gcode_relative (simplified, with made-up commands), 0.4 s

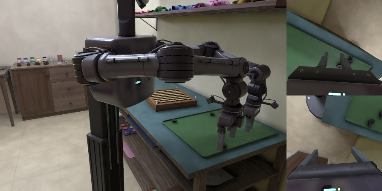R 483 72 181, 0 0 -100, 15 99 0, 110. L 527 385 111, 0 0 -100, -15 -99 0, 38. Base. Camera 600 -668 608, -53 78 -34, 82 57 0

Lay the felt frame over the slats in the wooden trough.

T1 G91 G1 X-0.6 Y-0.1 Z-14.1 A-0.2 B-0.1 C0.0 S70.0
